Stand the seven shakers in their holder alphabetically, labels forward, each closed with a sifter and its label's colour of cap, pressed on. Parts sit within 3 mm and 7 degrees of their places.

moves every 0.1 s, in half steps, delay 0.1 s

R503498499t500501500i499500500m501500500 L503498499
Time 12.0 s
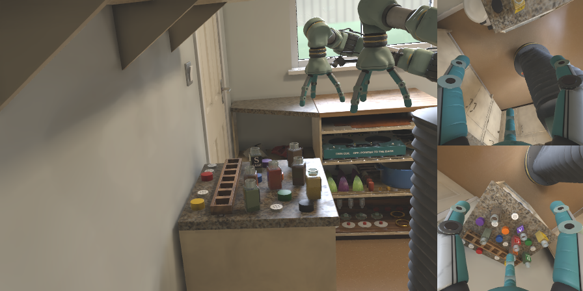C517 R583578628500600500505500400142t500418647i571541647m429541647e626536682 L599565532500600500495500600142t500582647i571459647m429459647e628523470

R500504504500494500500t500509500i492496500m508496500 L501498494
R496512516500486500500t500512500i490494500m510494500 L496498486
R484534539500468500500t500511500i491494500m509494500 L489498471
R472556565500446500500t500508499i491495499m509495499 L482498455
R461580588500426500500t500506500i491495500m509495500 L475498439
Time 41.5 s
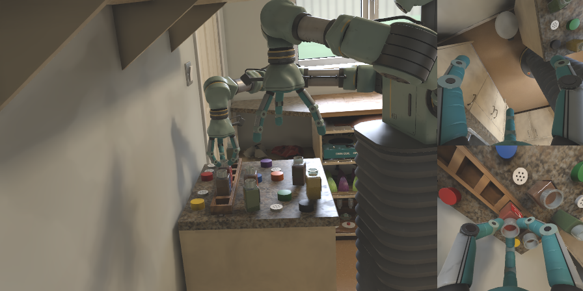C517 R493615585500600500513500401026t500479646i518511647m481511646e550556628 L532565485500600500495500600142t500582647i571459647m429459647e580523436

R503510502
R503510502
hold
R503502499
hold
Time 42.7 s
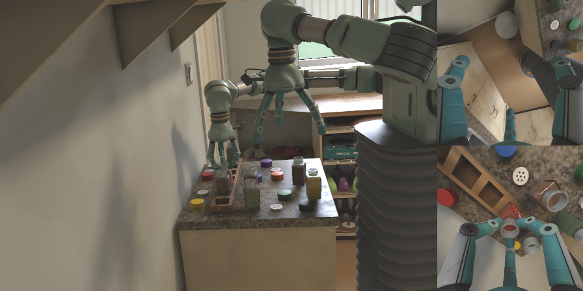C517 R493618585500600500513500401030t500477647i519511647m480512647e550557628 L532565485500600500495500600142t500582647i571459647m429459647e580523436

R502496501t500497500i503502500m497502500
R502494501t500493500i506504500m493504500
R503478502m495503500
R507456500500498500500
R522448494499484502500
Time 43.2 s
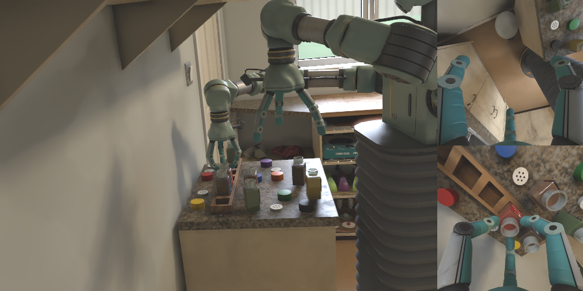C517 R493614585500600500513500401045t500469647i526515647m474515647e550555628 L532565485500600500495500600142t500582647i571459647m429459647e580523436

R544454484500468500500
R576480472500446500500
R600504465500428500500
R599518467500430500500
R579518474498442499500
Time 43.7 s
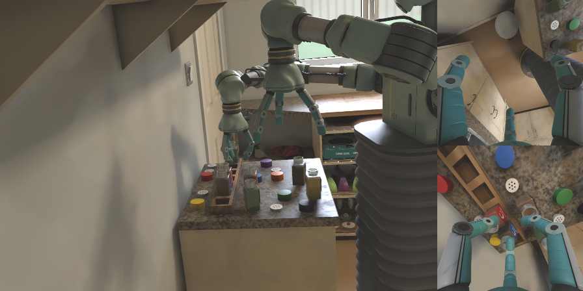C517 R508612580499600500549501413045t500469647i526515647m474516647e553552635 L532565485500600500495500600142t500582647i571459647m429459647e580523436

R548510484499466497500
hold
hold
R503498499500500500500
R502498501
Rt500502500i499499500m502499500
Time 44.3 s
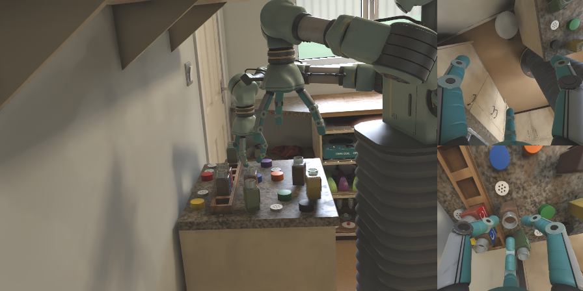C517 R514613577500600500561500421045t500469647i526515647m474516647e553553636 L532565485500600500495500600142t500582647i571459647m429459647e580523436

R502506501t500504499i496497499m504497499
R502518501t500502500i499499500m501499500
R502532501
R502538501
R502530501
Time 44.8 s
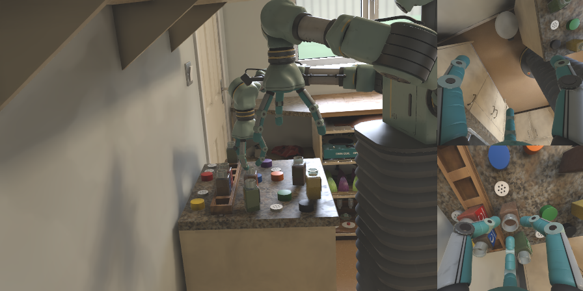C517 R514618578500600500561500421041t500472647i525514646m475514646e553556636 L532565485500600500495500600142t500582647i571459647m429459647e580523436

hold
hold
hold
Rt500503500i498499500m502499500
Rt500506500i491495500m509495500
hold
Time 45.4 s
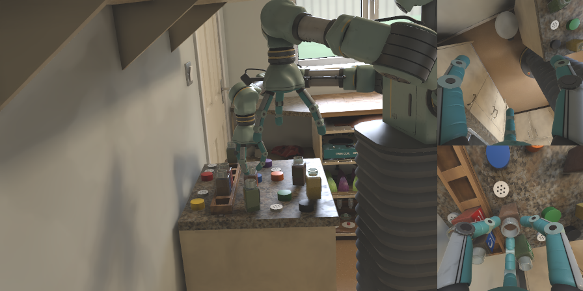C517 R514620578500600500561500421036t500474647i523513647m477513647e553557636 L532565485500600500495500600142t500582647i571459647m429459647e580523436

Rt500506500i495497500m504498500
Rt500503500i500500499
Rt500505498i493496497m506496497
Rt500508496i487493494m512493494
Rt500512494i482490491m517490491
Ri484491492m516491492
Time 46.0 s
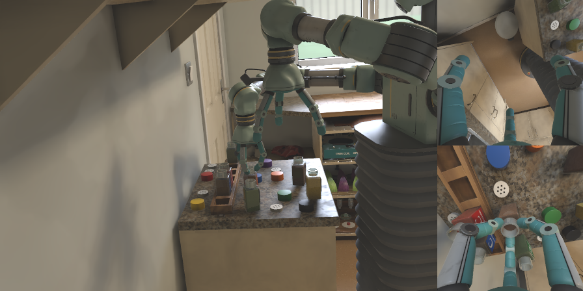C517 R513620578500600500561500421027t500478646i518511647m481511646e553557636 L532565485500600500495500600142t500582647i571459647m429459647e580523436

R500480512
R496458528
R488432562
R480418595
R472430625
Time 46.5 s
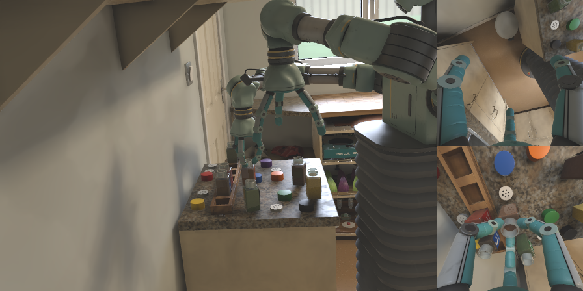C517 R511610588500600500561500421027t500479646i518511646m482511646e556552641 L532565485500600500495500600142t500582647i571459647m429459647e580523436

R469456643
R466484651
R464500655
R467510647
R468520636
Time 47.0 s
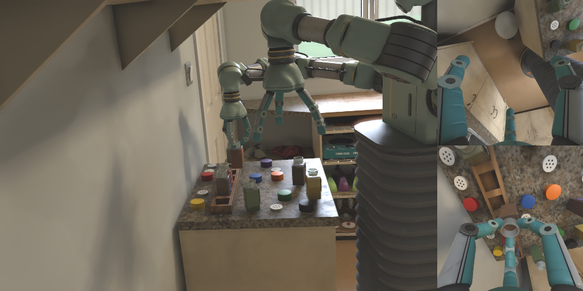C517 R503607617500600499561499421027t500479646i518511646m482511646e564548654 L532565485500600500495500600142t500582647i571459647m429459647e580523436

R478522607
R484518576
R493508540
hold
hold
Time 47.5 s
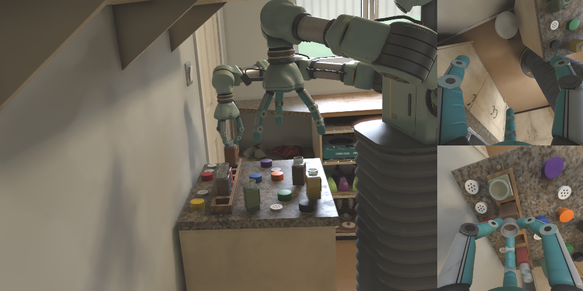C517 R499611633500600500561500421027t500479646i518511646m482511646e566551657 L532565485500600500495500600142t500582647i571459647m429459647e580523436

R503496499
hold
Ri484491492m516492492
R503498499
R504500498
R504504498
R504508498
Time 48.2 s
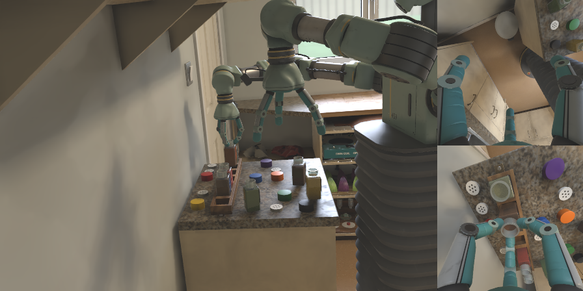C517 R499612633500600500561500421027t500479646i518511647m482511646e566551657 L532565485500600500495500600142t500582647i571459647m429459647e580523436

R503510499
R503510499
R503510499
R504510498
R504510498
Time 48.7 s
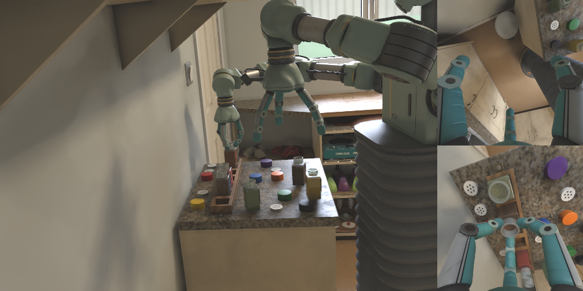C517 R499615633500600500561500421027t500479646i518511647m482511646e566553657 L532565485500600500495500600142t500582647i571459647m429459647e580523436

R503510499
R503512499
R503512499
hold
R503502499
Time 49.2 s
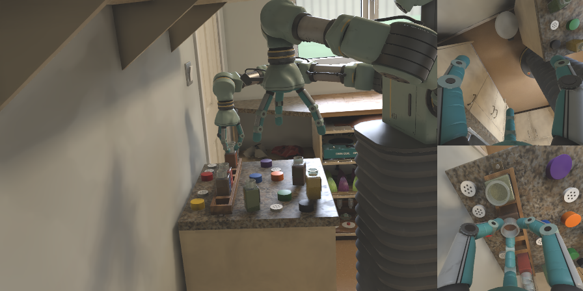C517 R499618633500600500561500421026t500479646i518511646m482511646e566554657 L532565485500600500495500600142t500582647i571459647m429459647e580523436

hold
R503500499
hold
Rt500510496i485493493m515493493
Rt500504498i493497497m507497497
R503496499t500499500i501500500m499500500
Rt500498500i501501500m498501500
Rt500497500i502501500m498501500
R503496499t500497500i503502500m497502500
R504494498t500494500i507504500m494503500
R504480498i506503500
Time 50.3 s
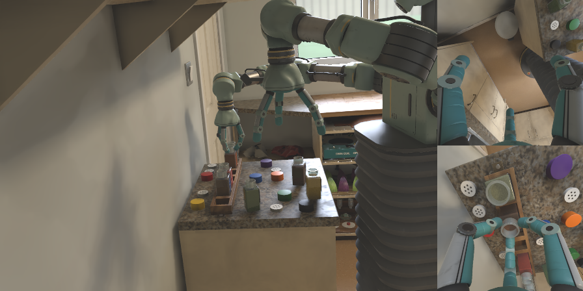C517 R499618633500600500561500421034t500475646i522513647m478513646e566554657 L532565485500600500495500600142t500582647i571459647m429459647e580523436

R505460499500498500500t500496500i504502500
R515446490500490500500
R531442478500480500500
R556454458500462500500
R583472439500442500500
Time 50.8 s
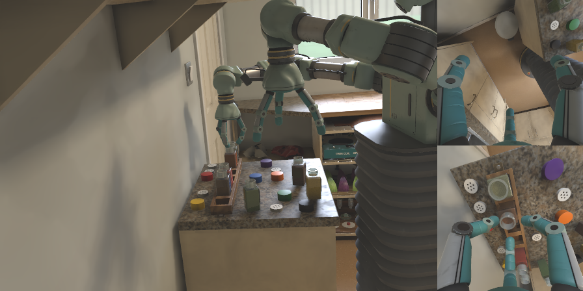C517 R502610631500600500566500425045t500470646i526515647m474515646e568549659 L532565485500600500495500600142t500582647i571459647m429459647e580523436

R605488422500426500500
R618496411500416500500
R625502406500412500500
R626506404501410498500
R626510404501410498500
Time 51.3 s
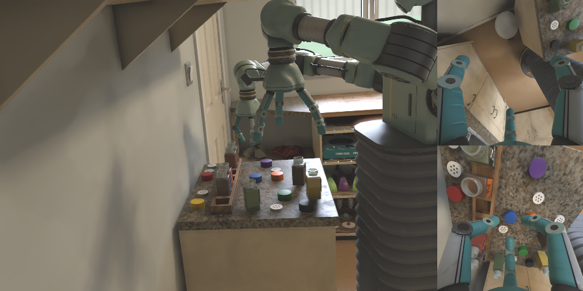C517 R524608614499600500596501471045t500470646i526515647m474515646e574547665 L532565485500600500495500600142t500582647i571459647m429459647e580523436

R626516404499410497500
R622520408499412497500
R614522413499418497500
R591518430498434499500
R566512450498454499500
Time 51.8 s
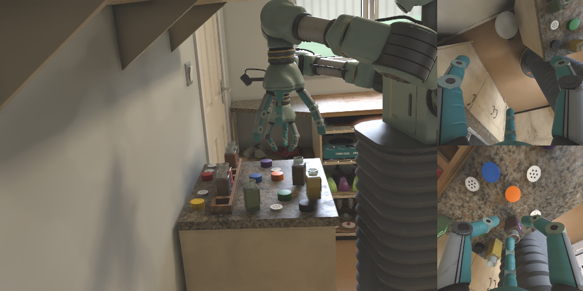C517 R551612594499600501592500538045t500470646i526515647m474515646e570547661 L532565485500600500495500600142t500582647i571459647m429459647e580523436

R538506473498474499500
R519502488
hold
hold
hold
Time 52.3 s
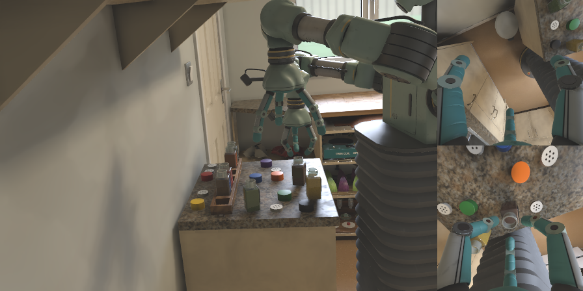C517 R556613591500600500587500549045t500470646i526515647m474515646e568548659 L532565485500600500495500600142t500582647i571459647m429459647e580523436

R502508501500512500500t500501500i498499500m501500500
R502520501500522500500t500502500i496498499m503498499
R502534501500522500500t500506498i491495497m508495497
R503538499t500502499i497498499m502499499
R501528498t500499501i502501501m499501501
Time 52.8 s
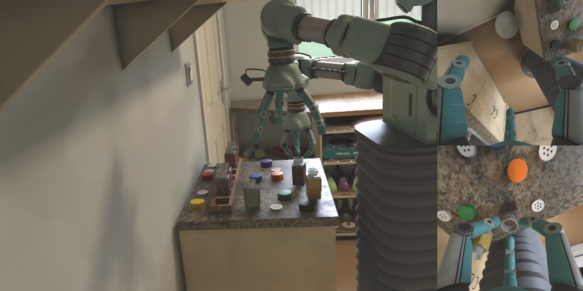C517 R556618591500600500592500539033t500474645i520512645m479512645e568552659 L532565485500600500495500600142t500582647i571459647m429459647e580523436

hold
hold
hold
Rt500505500i496498500m503498500
Rt500511500m508495500
Rt500506500i495497500m506497500
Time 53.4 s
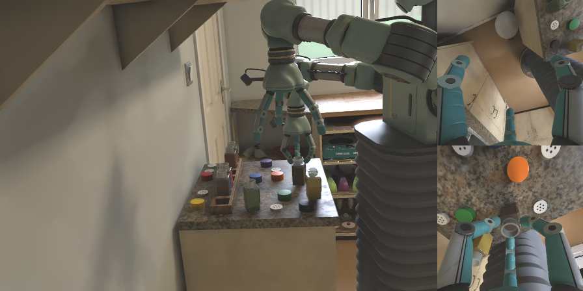C517 R556620591500600500592500539034t500476647i522513647m479512646e567553659 L532565485500600500495500600142t500582647i571459647m429459647e580523436

Rt500506500i496497500m504498500
Rt500500499i498499500m499500500
Rt500507497i495497497m506496497
R503498502t500510496i490494495m512493495
Rt500511496i490494495m512493494
R501494498
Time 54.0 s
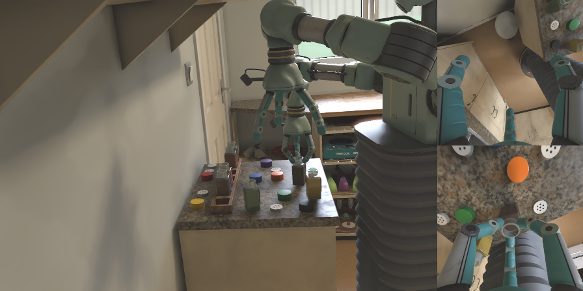C517 R556620591500600500592500539027t500480647i519511646m481511646e567553659 L532565485500600500495500600142t500582647i571459647m429459647e580523436

R492476491500506500500t500509496m511493495
R476452477500516500500i490494495
R451418456500532500500
R428392433500546500500
R406380419500560500500t500510496i488493495m512492494
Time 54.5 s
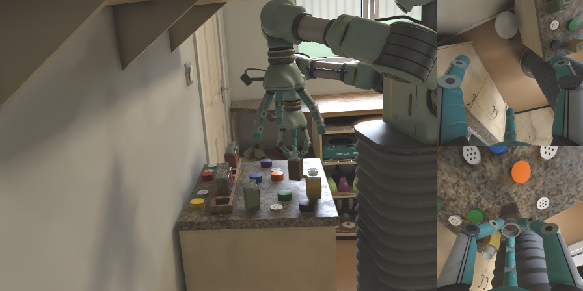C517 R549609585500600500597500525027t500480647i519511646m481511646e564547653 L532565485500600500495500600142t500582647i571459647m429459647e580523436

R391384412500568500500t500511495i487492494m514491493
R381412414499572502500t500512495i485492493m515490492
R377444418499574502500
R370474426501576503500
R366490432501576503500
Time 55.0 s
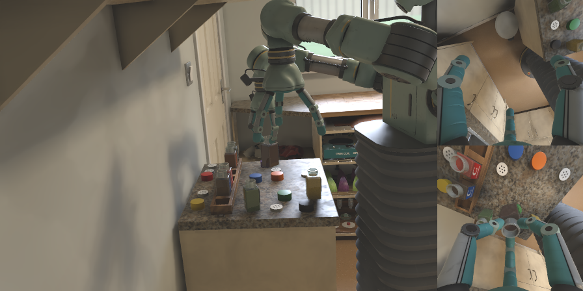C517 R524593566501600500596499474027t500480647i519512646m481511646e554538630 L532565485500600500495500600142t500582647i571459647m429459647e580523436

R364498443501574503500
R368502450499570502500
R379518461499564502500
R392538468501556503500
R417564480501542503500
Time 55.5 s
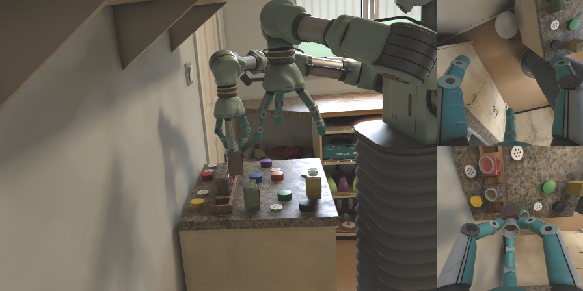C517 R497595555501600500572499430027t500480647i519512646m481511646e548541604 L532565485500600500495500600142t500582647i571459647m429459647e580523436

R441584490501528503500
R470584499501516503500
R489570503
R500540504
hold
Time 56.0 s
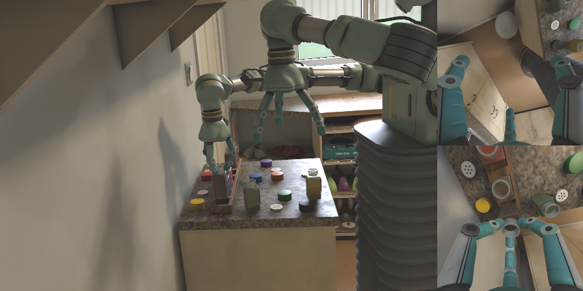C517 R489611553500600500562500421027t500480647i519512646m481511646e546551595 L532565485500600500495500600142t500582647i571459647m429459647e580523436

hold
hold
hold
hold
hold
R504498505i486491493m516491492
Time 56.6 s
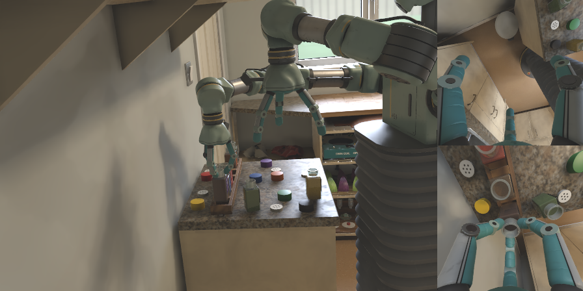C517 R489611553500600500562500421027t500480647i519512646m481511646e546552595 L532565485500600500495500600142t500582647i571459647m429459647e580523436

R506498506
hold
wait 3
R504498505
R504502505
R504506505
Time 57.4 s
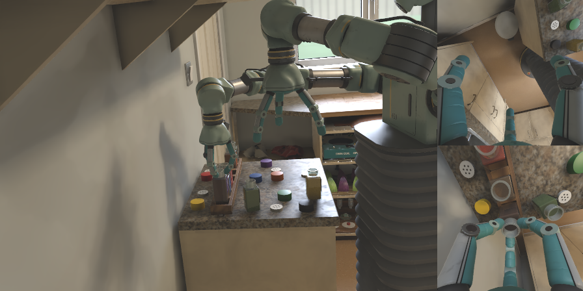C517 R489611553500600500562500421027t500480647i519511646m481511646e546552596 L532565485500600500495500600142t500582647i571459647m429459647e580523436

R505510503
R505510503
R505512503
R505512503
R505512503
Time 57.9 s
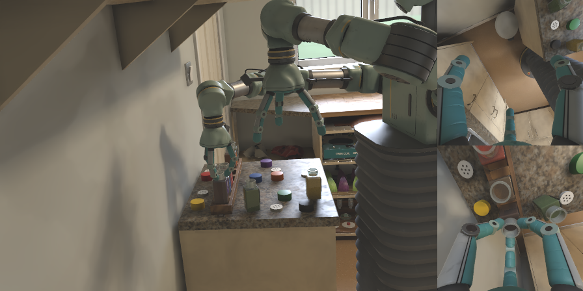C517 R489614553500600500562500421027t500480647i519511646m481511646e546554596 L532565485500600500495500600142t500582647i571459647m429459647e580523436

R503510502
R503510502
R503510502
R505512503
hold
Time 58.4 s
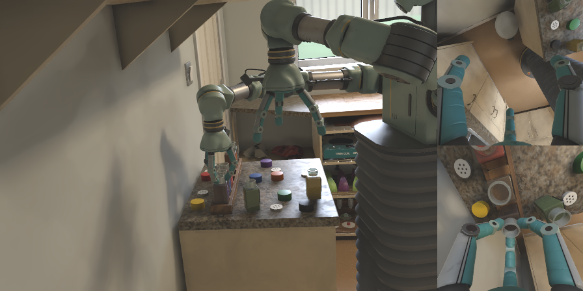C517 R489617553500600500562500421027t500480647i519511646m481511646e546556596 L532565485500600500495500600142t500582647i571459647m429459647e580523436

hold
hold
Rt500507497i492495496m509495496
R503496502t500501500i499499500m501499500
Rt500499500i501501500m499501500
Rt500497500i502501500m498501500
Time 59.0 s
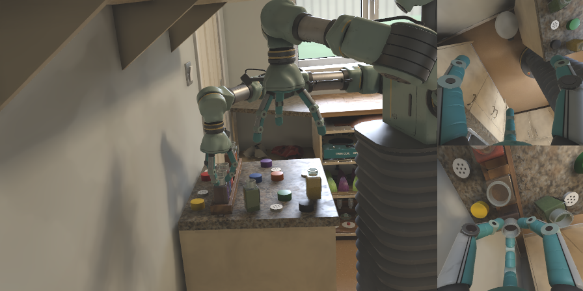C517 R489618553500600500562500421030t500478647i520512647m480512647e546556596 L532565485500600500495500600142t500582647i571459647m429459647e580523436

Rt500496500i503502500m497502500
R505492503t500492500i506503500m494503500
R505472503t500493500
R511450501499502502500
R532444497499510502500
R559454490500518500500
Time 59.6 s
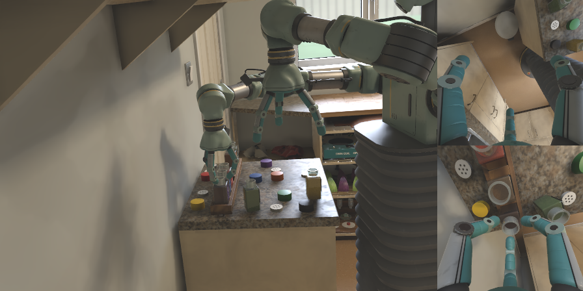C517 R489613553500600500561500421044t500470647i526515647m474515647e546552598 L532565485500600500495500600142t500582647i571459647m429459647e580523436

R596486481500530500500
R615510476498536499500
R609522479498534499500
R582518485498526499500
R546510492501516498500
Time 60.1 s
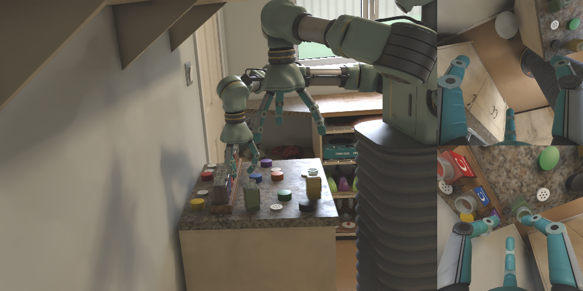C517 R508612549499600500543500410045t500470647i527516647m474515647e546553610 L532565485500600500495500600142t500582647i571459647m429459647e580523436

hold
R507500500
R504498500498500499500
hold
hold
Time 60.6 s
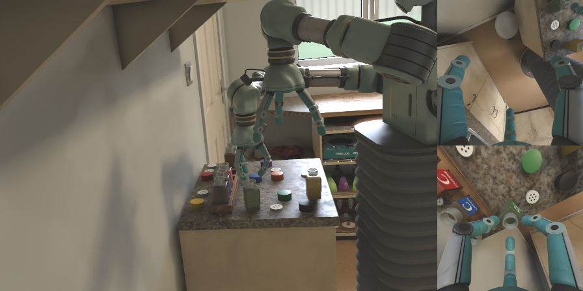C517 R512613548500600500539500408045t500470647i527516647m474515647e546553611 L532565485500600500495500600142t500582647i571459647m429459647e580523436

R502510501t500501500m501500500
R502522501t500505498i495497498m505497498
R500536500t500502500i498499500m501499500
R502538501t500504499i495497499m505497499
R502528501t500499501i501500501m499501501
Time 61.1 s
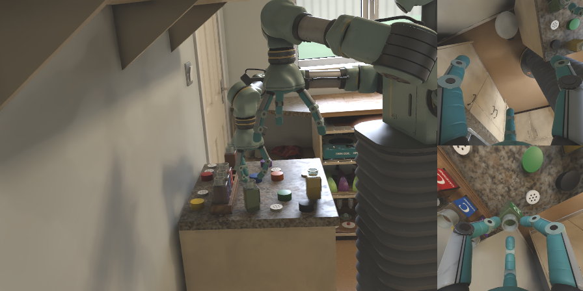C517 R512617548500600500539500408039t500473646i524514646m476514646e546557610 L532565485500600500495500600142t500582647i571459647m429459647e580523436

hold
hold
Rt500499500
Rm499500500
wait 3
R502498501
hold
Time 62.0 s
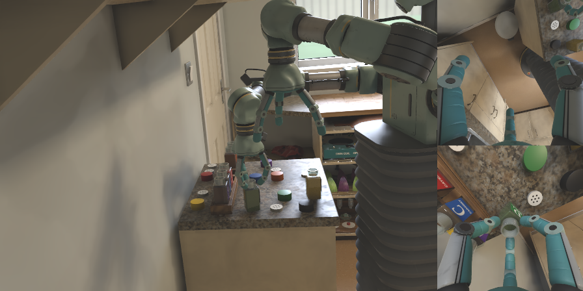C517 R512620548500600500539500408041t500472647i525514647m475514647e546558610 L532565485500600500495500600142t500582647i571459647m429459647e580523436

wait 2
Rt500504500i496498500m504498500
Rt500508500i493496500m507496500
Rt500504499i495497498m505497498
Rt500502500i498499500m502499500
hold
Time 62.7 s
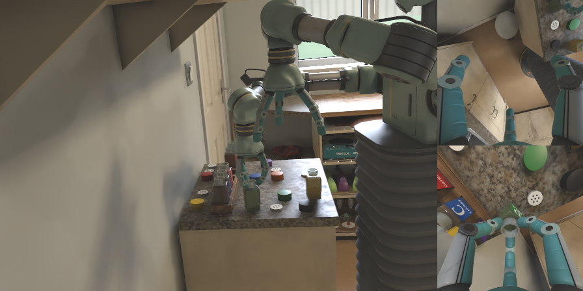C517 R512620548500600500539500408031t500477647i520512647m480512647e546558610 L532565485500600500495500600142t500582647i571459647m429459647e580523436

Rt500506498i494497498m506497498
Rt500510496i488493494m512493494
Rt500512495i484491492m515491492
R503492506
R511474525500502500500i486492494m514492494
R521450551
R534428593500506500500
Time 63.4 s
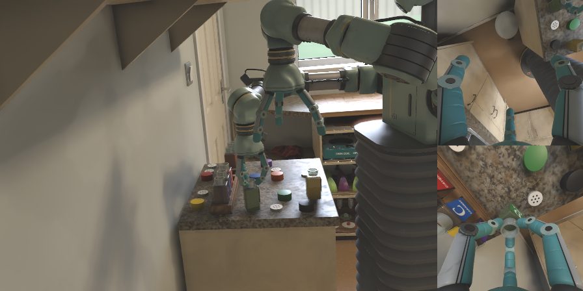C517 R513619550500600500538500408027t500478646i518511646m481510646e547556614 L532565485500600500495500600142t500582647i571459647m429459647e580523436

R545420632500510500500
R543438658500514500500
R532462666500516500500
R508486655501518498500
R483496638501518498500
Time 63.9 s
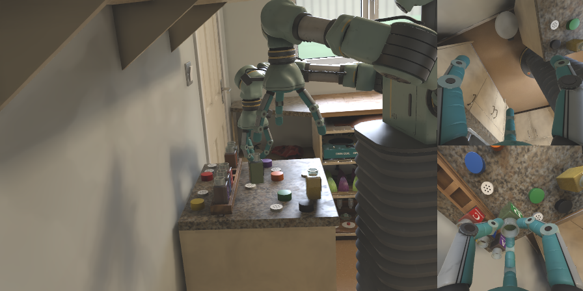C517 R519606578499600499530500405027t500478646i518511646m482510646e556550642 L532565485500600500495500600142t500582647i571459647m429459647e580523436

R454500612501518498500
R430502589500516500500
R409512563500516500500
R400520542502514501500
R412522521502512501500
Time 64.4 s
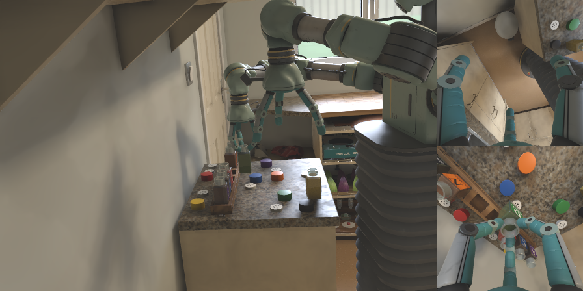C517 R506608599500600499518499402027t500478646i518511646m482510646e558550646 L532565485500600500495500600142t500582647i571459647m429459647e580523436

R433516508
R465508501502504501500
R487502499
hold
hold
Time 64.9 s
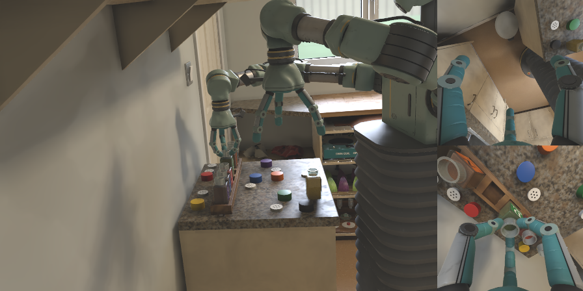C517 R495611601500600500514500401027t500478646i519511646m482510646e555552639 L532565485500600500495500600142t500582647i571459647m429459647e580523436

hold
hold
Ri487491493
R502496497
hold
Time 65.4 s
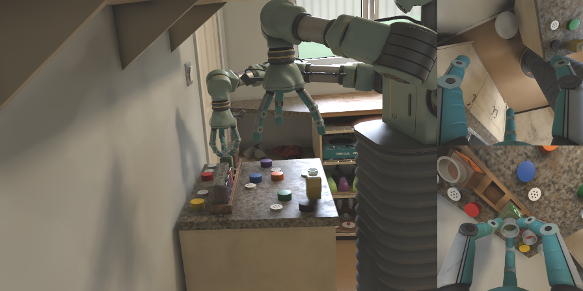C517 R495611601500600500514500401027t500478646i519510646m482510646e555552639 L532565485500600500495500600142t500582647i571459647m429459647e580523436

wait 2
R503496499
R503498499
R503502499
R504506500
R504508500
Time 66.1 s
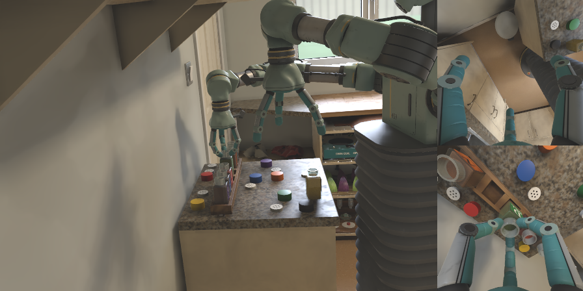C517 R495612600500600500514500401027t500478646i519510646m482510646e554552639 L532565485500600500495500600142t500582647i571459647m429459647e580523436

R504510500
R503510499
R503512499
R502512501
R503512502
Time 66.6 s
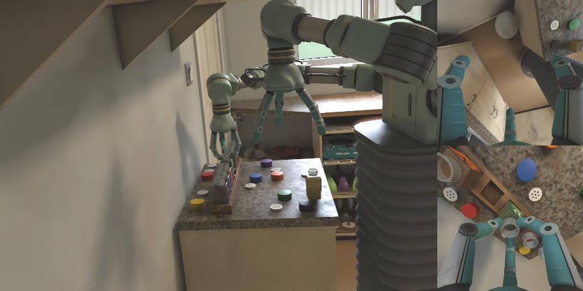C517 R495615600500600500514500401027t500478646i519510646m482510646e554554639 L532565485500600500495500600142t500582647i571459647m429459647e580523436

R503510502
R504510500
R503510499
R503508499
hold
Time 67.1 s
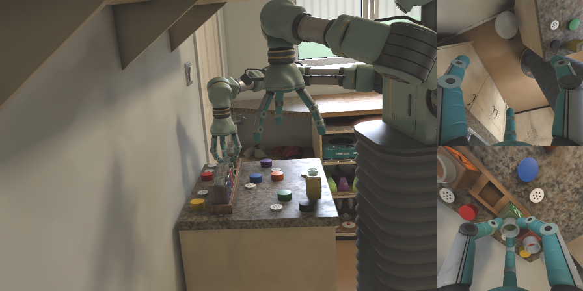C517 R495618601500600500514500401027t500478646i519510646m482510646e554556639 L532565485500600500495500600142t500582647i571459647m429459647e580523436

hold
R503498499t500509497i488494495m510493495
R503496499t500504499i495498498m504497498
Rt500499500i501500500m500501500
Rt500498500i502501500m499501500
Rt500497500i503501500m498502500
R504492500t500496500i503502500m497502500
R504476500499498502500t500494500i505504500m494504500
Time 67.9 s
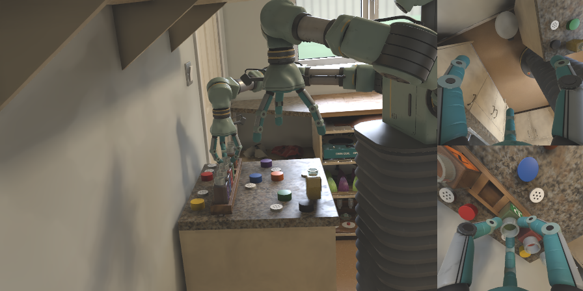C517 R495618600500600500514500401034t500474647i522511646m479512646e554556639 L532565485500600500495500600142t500582647i571459647m429459647e580523436

R507456500499492502500
R511440497500478500500m496502500
R516438496500464500500
R517454494500460500500
R515474495500466500500
